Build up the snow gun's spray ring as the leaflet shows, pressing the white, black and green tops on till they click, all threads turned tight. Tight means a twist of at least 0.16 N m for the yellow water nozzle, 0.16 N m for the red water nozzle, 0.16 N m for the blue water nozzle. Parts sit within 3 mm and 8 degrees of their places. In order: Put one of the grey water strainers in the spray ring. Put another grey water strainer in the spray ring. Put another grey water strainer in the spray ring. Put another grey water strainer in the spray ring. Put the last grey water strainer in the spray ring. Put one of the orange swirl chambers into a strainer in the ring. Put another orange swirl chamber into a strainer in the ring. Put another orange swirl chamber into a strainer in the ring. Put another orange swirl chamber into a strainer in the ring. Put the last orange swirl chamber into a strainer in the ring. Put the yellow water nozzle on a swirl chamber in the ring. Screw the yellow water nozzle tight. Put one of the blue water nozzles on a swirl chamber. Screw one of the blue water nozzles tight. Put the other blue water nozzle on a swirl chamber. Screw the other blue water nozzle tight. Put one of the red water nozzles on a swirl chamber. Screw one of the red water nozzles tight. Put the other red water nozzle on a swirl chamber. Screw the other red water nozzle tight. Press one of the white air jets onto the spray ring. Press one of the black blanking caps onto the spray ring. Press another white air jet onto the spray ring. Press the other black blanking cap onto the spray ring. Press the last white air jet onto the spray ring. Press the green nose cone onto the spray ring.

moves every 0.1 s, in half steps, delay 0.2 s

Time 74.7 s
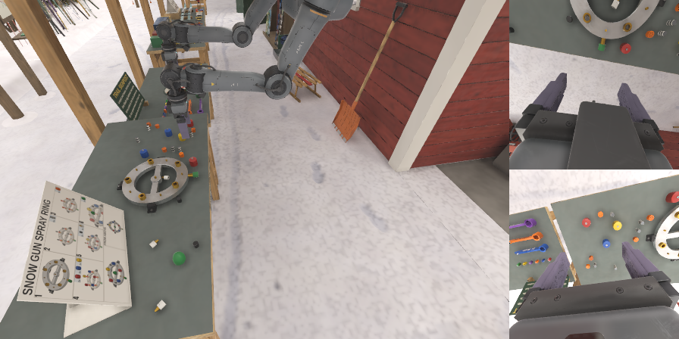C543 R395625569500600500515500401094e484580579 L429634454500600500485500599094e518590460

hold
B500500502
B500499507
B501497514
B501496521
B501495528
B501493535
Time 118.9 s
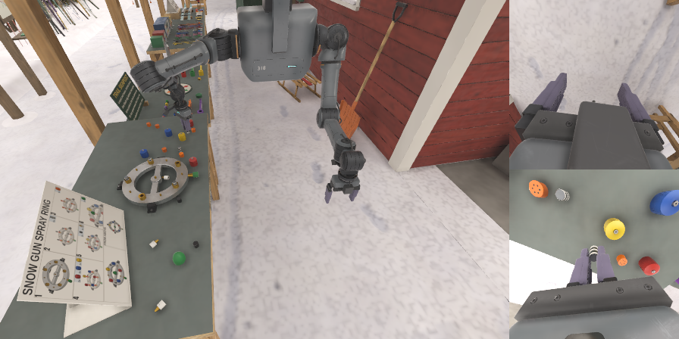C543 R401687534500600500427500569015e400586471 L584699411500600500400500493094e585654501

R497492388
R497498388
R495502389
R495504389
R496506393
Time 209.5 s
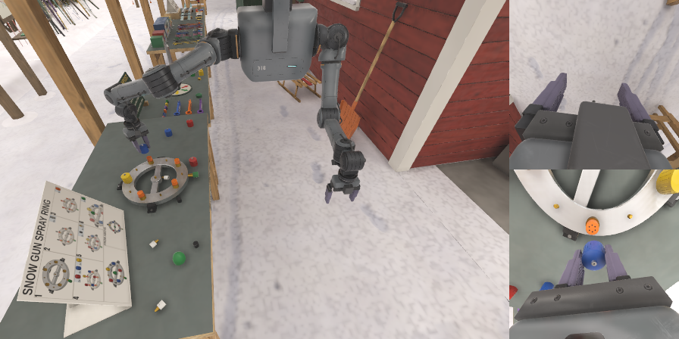C543 R357683488500600500435500424038e416584457 L584699411500600500400500493094e585654501

R513500480500404500500e518506491
R512504484500404500500e512502492
R509510489500408500500e511510495
R507512490500418500500e512524497
R505510494500450500500e510518497
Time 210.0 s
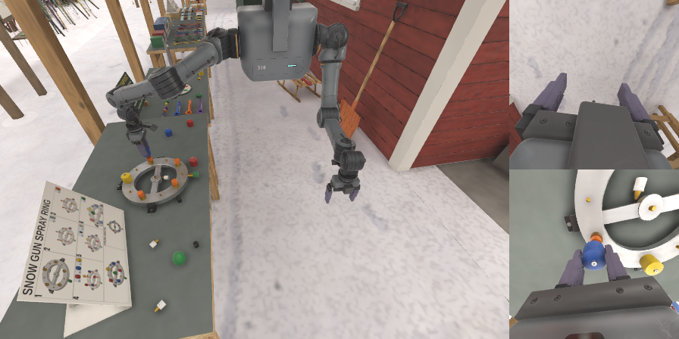C543 R361683482500600500523500403038e422585454 L584699411500600500400500493094e585654501

hold
R498498501500498500500
hold
hold
R500502500
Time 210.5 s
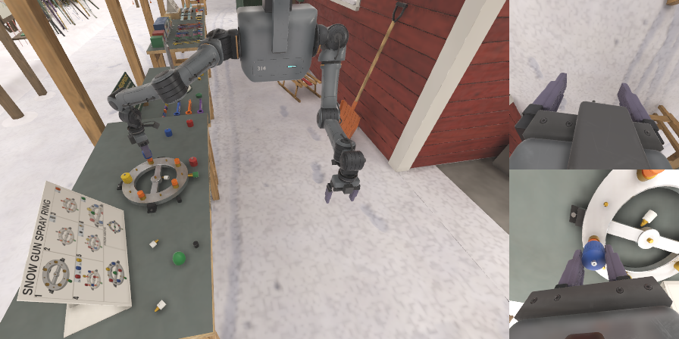C543 R362685481500600500558500419038e424588454 L584698411500600500400500493094e585654501

R501506502
R501512502
R500516500
R500518500
R500520500
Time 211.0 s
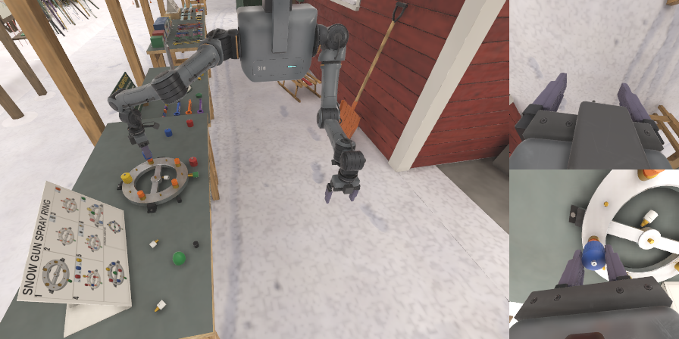C543 R362687481500600500558500419038e424589454 L584698411500600500400500493094e585654501

R500520500
R500518500
R500514500
R498510501
R500506500
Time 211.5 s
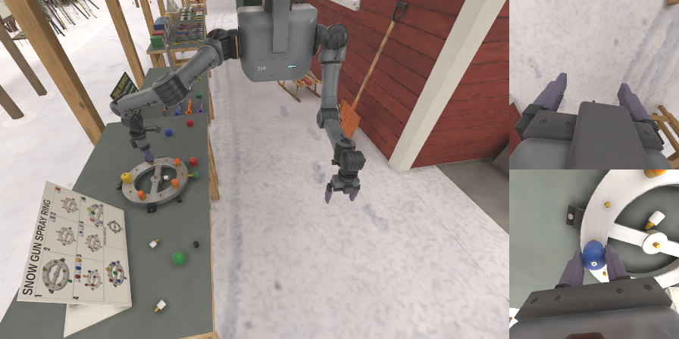C543 R363692481500600500558500419038e423592455 L584698411500600500400500493094e585654501

hold
hold
R499502498500546500500
R499502498500594500500e484464503
R499502498501610502500
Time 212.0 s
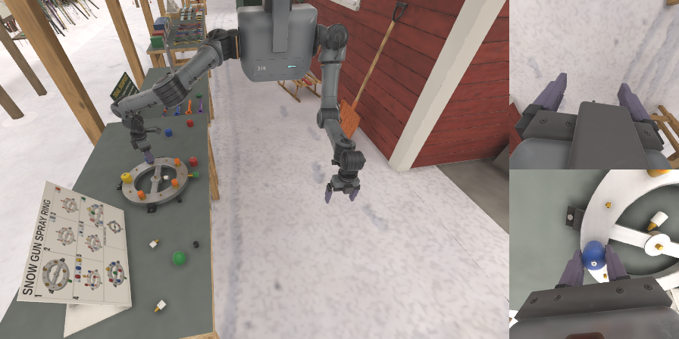C543 R363693481500600500558500419038e423593455 L584699411500600500400500493094e585654501

R499502498500612500500
R499502498500612500500e474458510
R499502498501612502500 Le502502499
R499502498501614502500
R499502498500614500500
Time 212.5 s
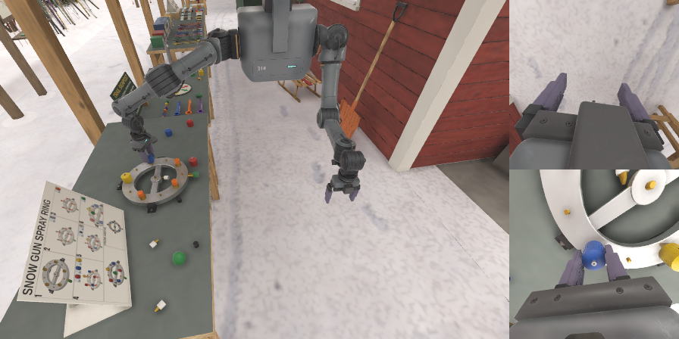C543 R362693481500600500465500406038e418582456 L584699411500600500400500493094e585655501

R499502498498612501500
R499502498498612501500e473458522
R499502498500612500500
R499502498501612502500
R499502498501612502500e470462532
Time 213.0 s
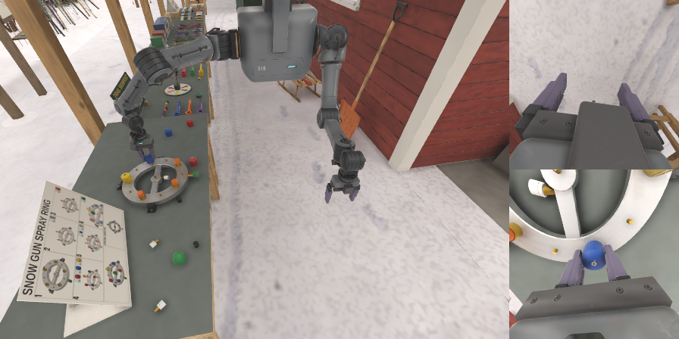C543 R362693481500600500401500485038e411571461 L584699411500600500400500493094e585655501

R499502498499612502500
R499502498499612502500
R499502498501612502500
R499502498501612502500
R499502498501612502500e469476544
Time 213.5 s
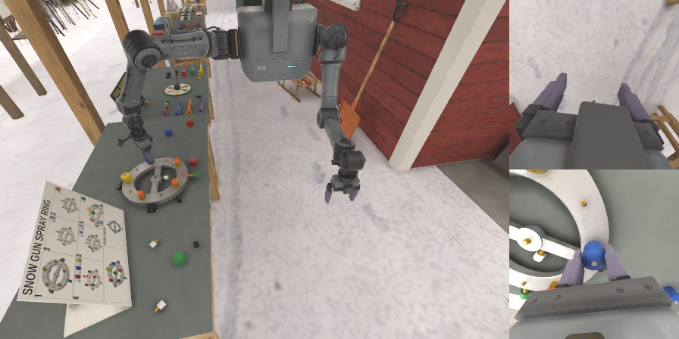C543 R362693481500600500439500579038e403561469 L584699411500600500400500493094e585654501

R499502498500612500500
R499502498500614500500
R499502498501612502500
R499502498500612500500
R499502498500612500500
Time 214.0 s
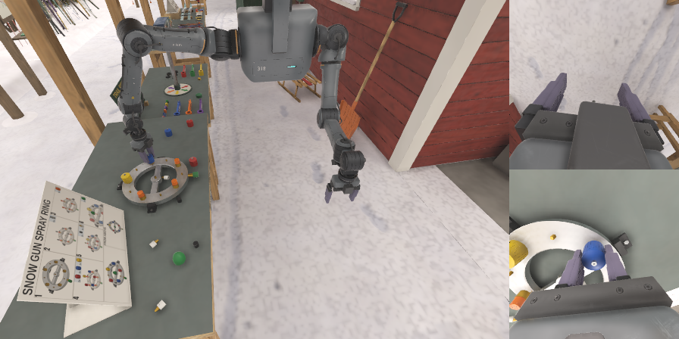C543 R362694481500600500539500592038e396555481 L584699411500600500400500493094e585654501

R499502498500612500500
R499502498500612500500
R499502498500604500500
R499502498500564500500
R499502498500524500500
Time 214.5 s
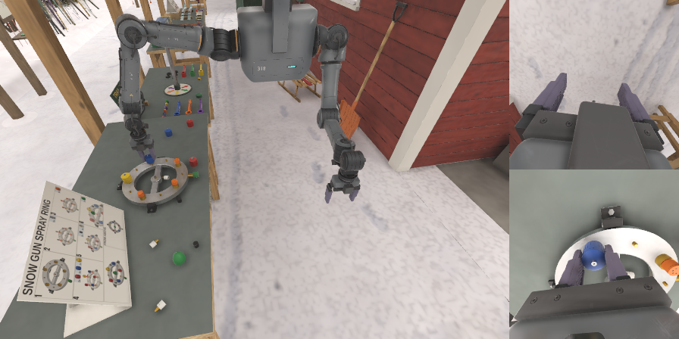C543 R362694481500600500599500510038e389553493 L584698411500600500400500493094e585654501

Re495502510
hold
hold
R499502498500498500511
hold
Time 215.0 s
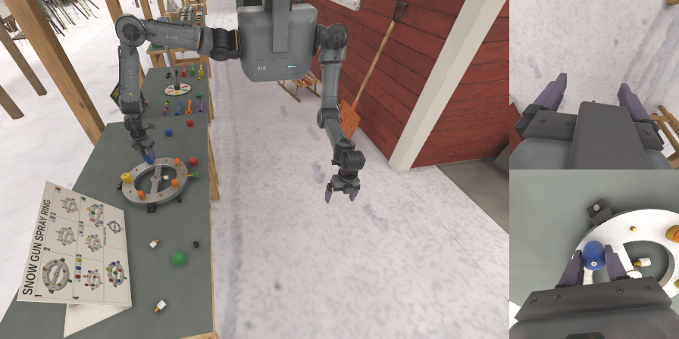C543 R362694481500600500598500481038e387553497 L584698411500600500400500493094e585654501

hold
hold
R502500499500500500500
hold
R501500502500492500500
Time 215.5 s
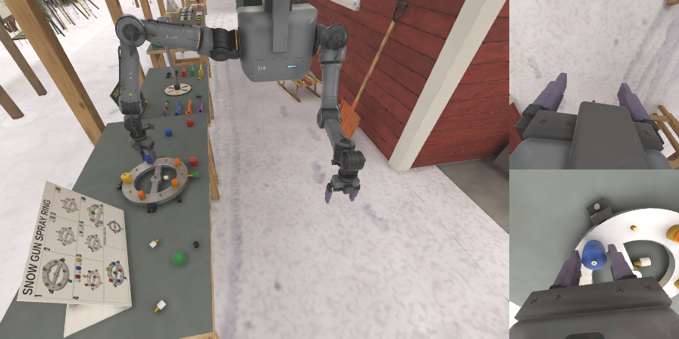C543 R362694480500600500598500482049e387553497 L584698411500600500400500493094e585654501

R500500500500450500500
R500500500500406500500
R500500500500386500500
R500500500500384500500
R500500500500384500500
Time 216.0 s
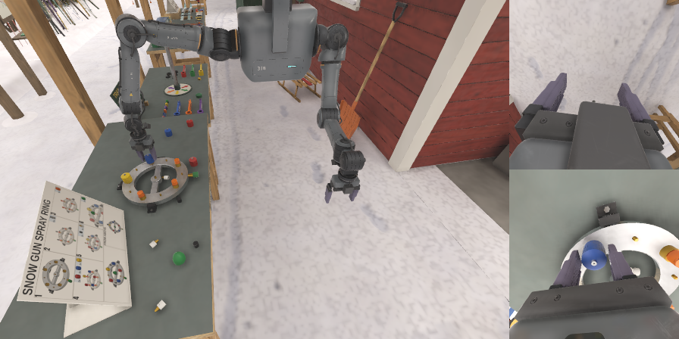C543 R362694481500600500598500519049e389553492 L584698411500600500400500493094e585654501

R500500500500382500500
R500500500500382500500e525514457
R500500500499382498500
R498500501499384498500
R500500500500384500500
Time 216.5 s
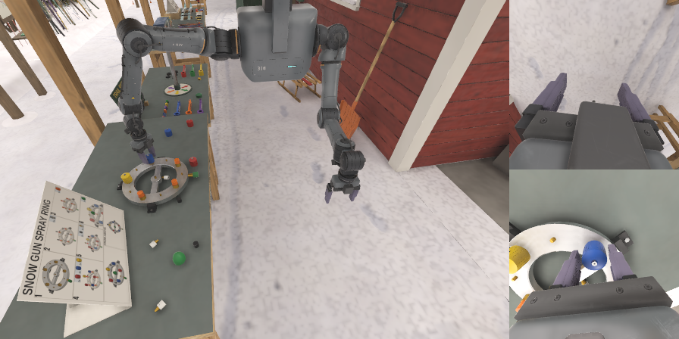C543 R362694481500600500526500597049e397556479 L584698411500600500400500493094e585654501

R500500500500382500500
R500500500500382500500e527530465
R498500501500384500500
R500500500499384498500
R500500500499382498500
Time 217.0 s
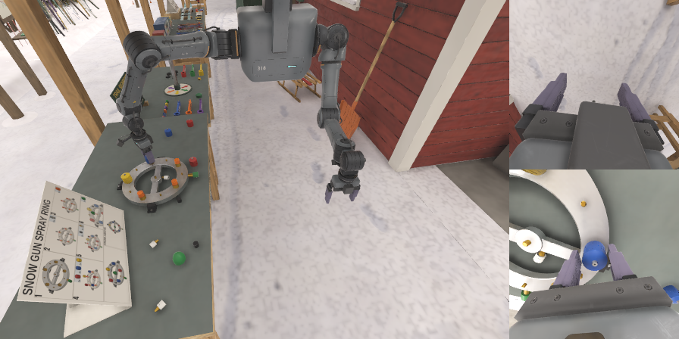C543 R362694481500600500417499556049e407565465 L584698411500600500400500493094e585654501

R500500500500382500500e526538476
R500500500500384500500
R498500501500384500500
R500500500499382498500
R500500500499392498500e521540488
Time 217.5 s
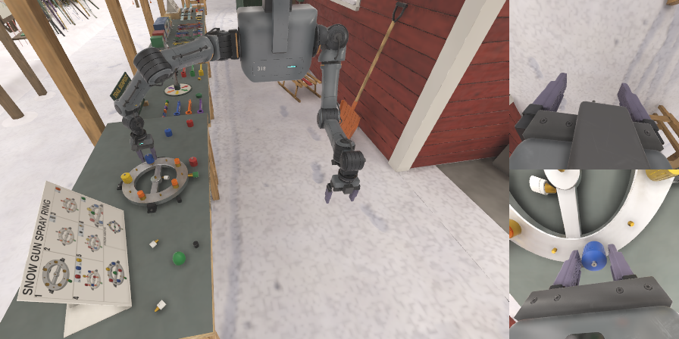C543 R362694481500600500408500460049e413574459 L584699411500600500400500493094e585655501

R500500500500434500500
R500500500500476500500
hold
hold
R500500500500502500483
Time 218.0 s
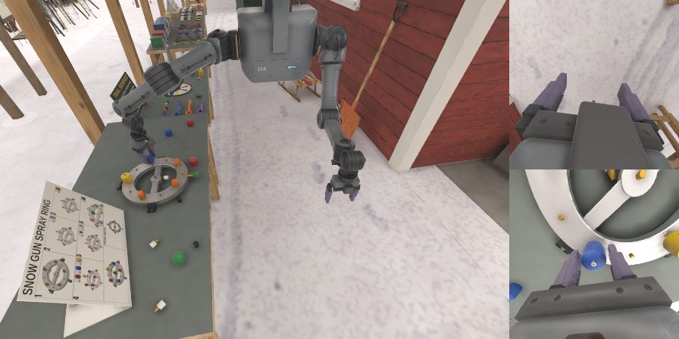C543 R363694481500600500461500408049e418582456 L584698411500600500400500493094e585655501

hold
hold
hold
hold
hold
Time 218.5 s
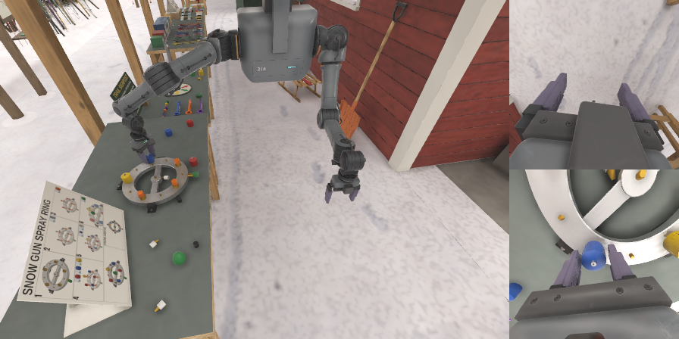C543 R362694481500600500460500408041e418582456 L584698411500600500400500493094e585655501

R499500498500508500500
R498500499500550500494
R498500499500594500500e475462514
R498500499500614500500
R499500498500618500500
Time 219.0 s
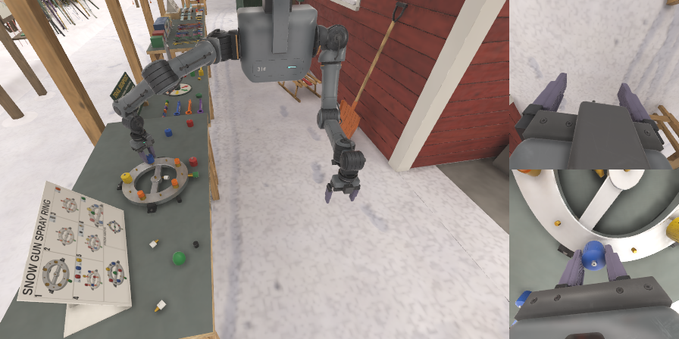C543 R363694481500600500438500422038e417581457 L584698411500600500400500493094e585655501

R499500498501618502500e470456525
R499500498501618502500
R499500498500620500500
R499500498501620502500
R499500498501618502500
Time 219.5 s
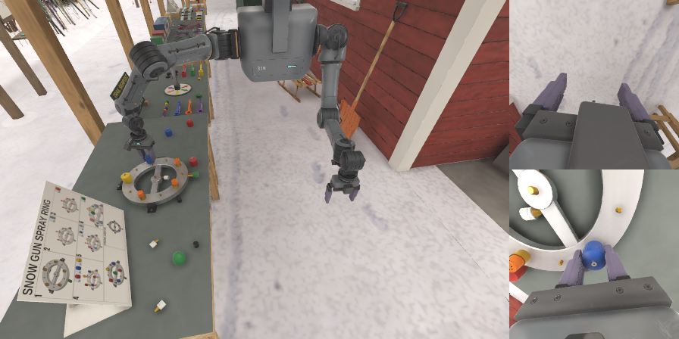C543 R362694481500600500402500521038e409569463 L584699411500600500400500493094e585654501

R499500498501618502500e468462541
R499500498501618502500
R499500498501618502500
R499500498501618502500
R499500498501618502500
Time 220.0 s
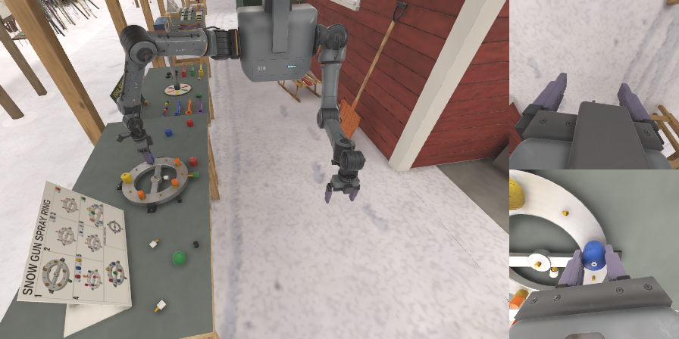C543 R362694481500600500477500597038e401559473 L584699411500600500400500493094e585654501

R499500498501618502500
R499500498500618500500e470486553
R499500498500618500500
R499500498500618500500
R499500498500618500500
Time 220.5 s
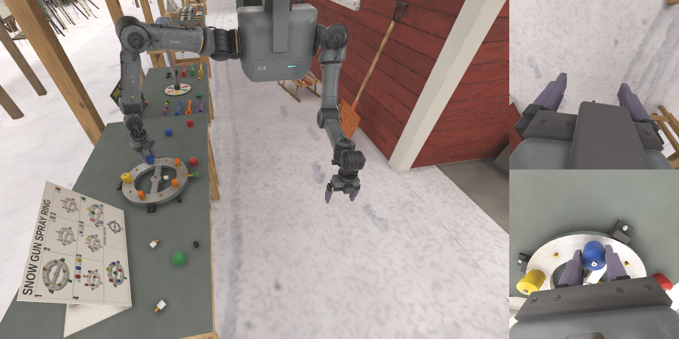C543 R362694481500600500577500563038e393554485 L584698411500600500400500493094e585654501

R499500498500610500500
R501500498500568500500
R499500498500524500500
hold
hold
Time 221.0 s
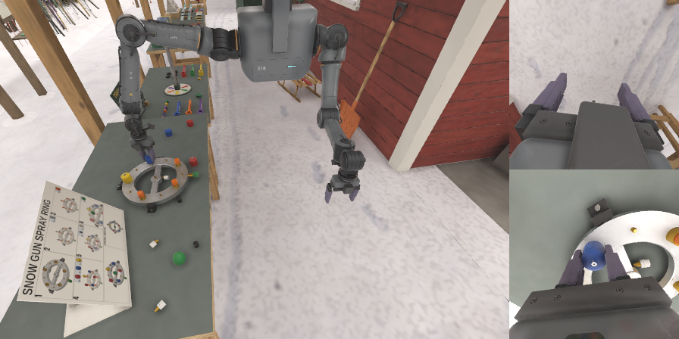C543 R362694481500600500598500482038e387553496 L584699411500600500400500493094e585654501

R499500498500500500511
hold
hold
hold
R501500502500490500500
R501500502500450500500
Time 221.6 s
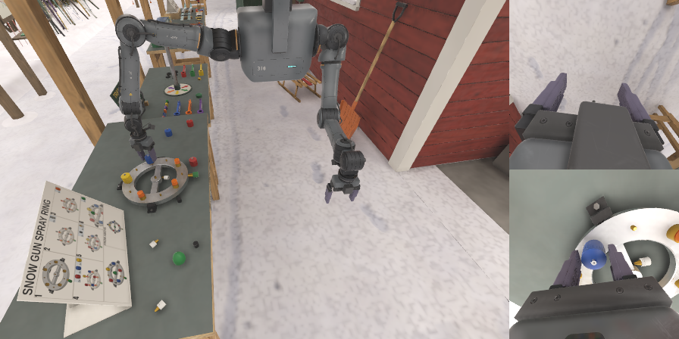C543 R362694480500600500598500481049e387553496 L584698411500600500400500493094e585654501

R500500500500406500500
R501500498500386500500
R500500500500384500500e523504456
R500500500500384500500
R500500500500382500500
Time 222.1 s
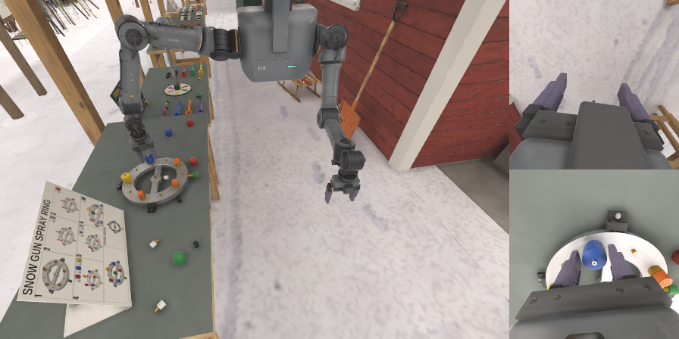C543 R362694480500600500586500550049e391554489 L584698411500600500400500493094e585654501

R500500500500382500500
R500500500500384500500e526518459
R501500502500384500500
R498500501500384500500
R498500501500382500500
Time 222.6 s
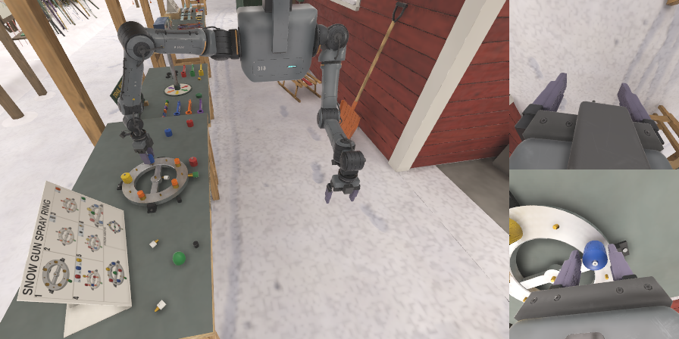C543 R362694480500600500492500600049e398557476 L584699411500600500400500493094e585654501

R500500500499384498500
R500500500500384500500e528532467
R500500500500382500500
R500500500500384500500
R500500500499384498500e528538473
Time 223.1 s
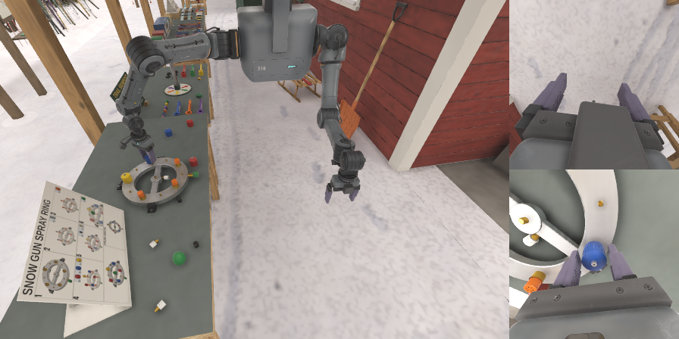C543 R362694481500600500407500536049e407565465 L584698411500600500400500493094e585654501

R500500500499382498500
R498500501500384500500e524538481
R500500500500384500500
R500500500500392500500
R500500500500432500500
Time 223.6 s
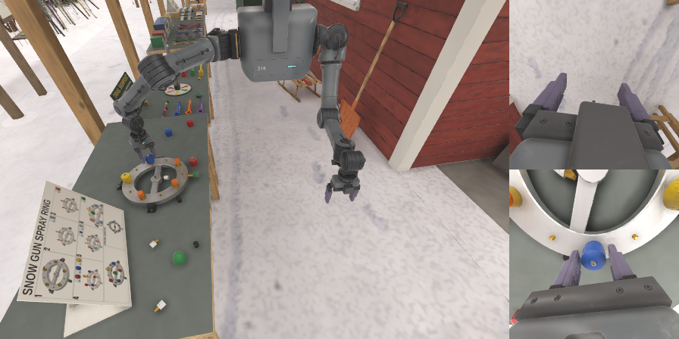C543 R362694481500600500435500424049e416579457 L584699411500600500400500493094e585654501

hold
hold
R500500500500500500500
hold
R500500500500500500483
hold
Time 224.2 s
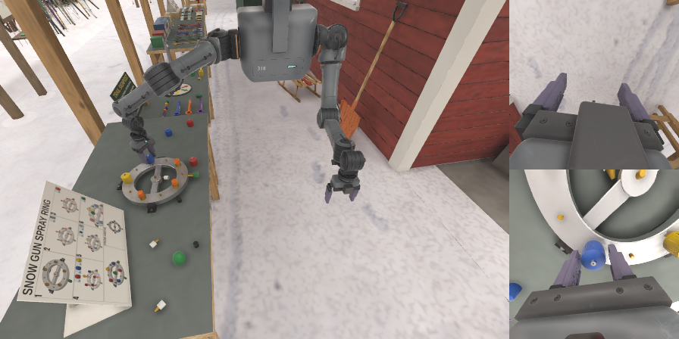C543 R362694481500600500461500408049e418583456 L584698411500600500400500493094e585654501

hold
hold
hold
hold
R499500498500508500500
R499500498500550500500
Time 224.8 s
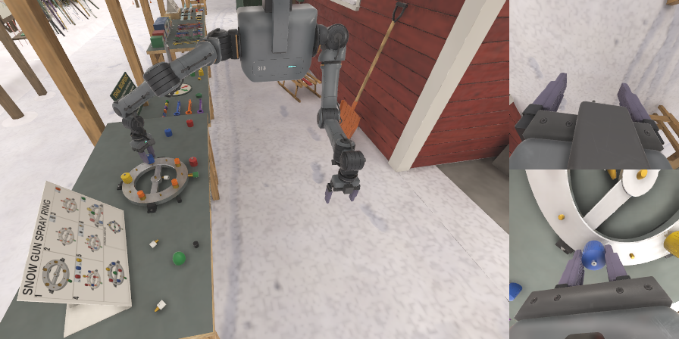C543 R362694481500600500461500408038e418583456 L584699411500600500400500493094e585654501

R499500498500594500500e474460512
R499500498498614501500
R499500498498620501500
R499500498500620500500
R499500498500618500500e469458528
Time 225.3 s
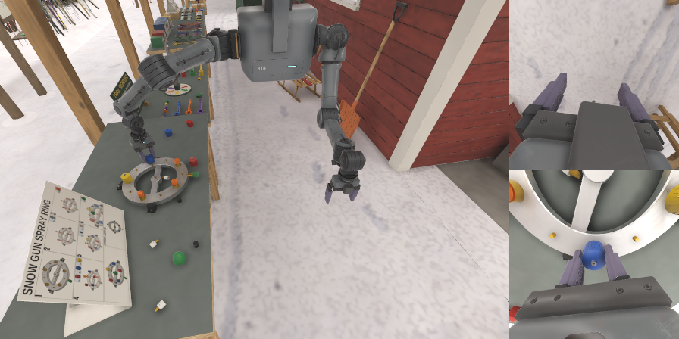C543 R362694481500600500416500445038e414576459 L584699411500600500400500493094e585654501

R499500498501618502500
R499500498501618502500e468458534
R499500498499620502500
R499500498499620502500
R499500498501618502500
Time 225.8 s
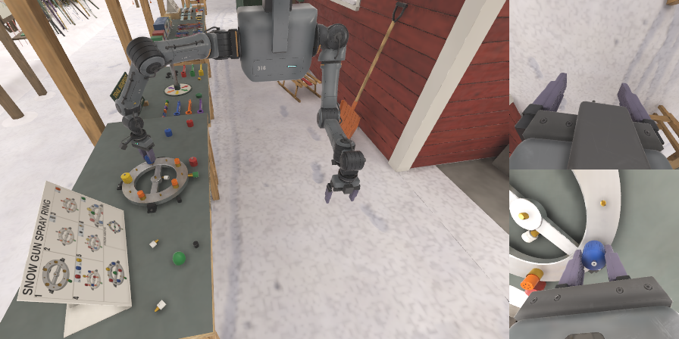C543 R362694481501600500415500552038e406565466 L584699411500600500400500493094e585654501

R499500498501618502500
R499500498501618502500e468476547
R499500498500618500500
R499500498500618500500
R499500498500616500500
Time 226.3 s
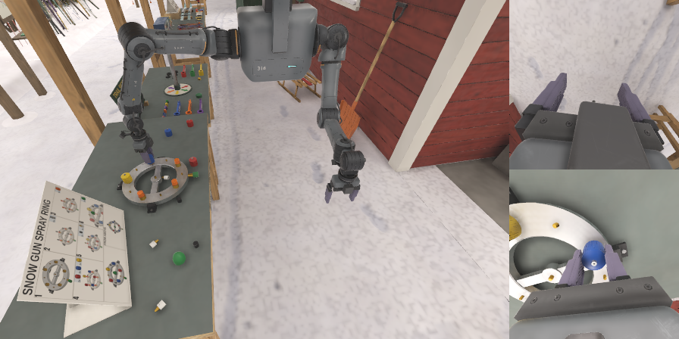C543 R362694481500600500510500599038e398557477 L584699411500600500400500493094e585654501

R499500498500618500500
R499500498500618500500
R499500498500616500500
R499500498500608500500
R499500498500568500500
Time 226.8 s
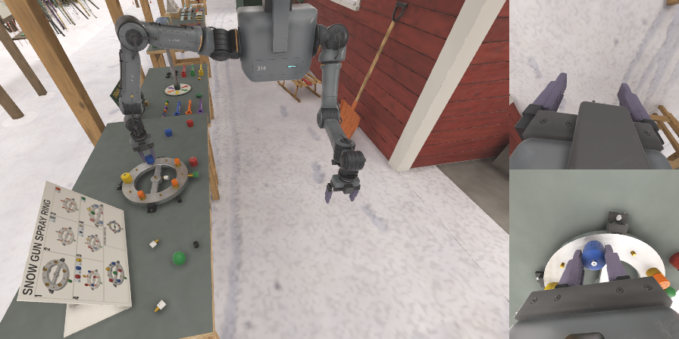C543 R362694481500600500597500523038e389553492 L584698411500600500400500493094e585654501

R499500498500524500500
hold
hold
R499500498500500500511
hold
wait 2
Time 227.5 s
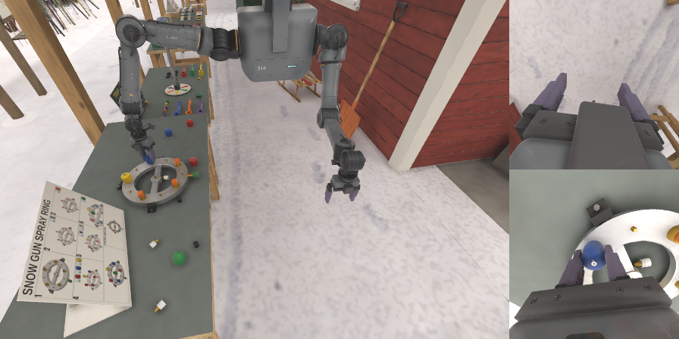C543 R362694481500600500598500481038e387554496 L584699411500600500400500493094e585654501

hold
hold
R501500502500492500500
R501500502500450500500e505502488
R500500500500406500500
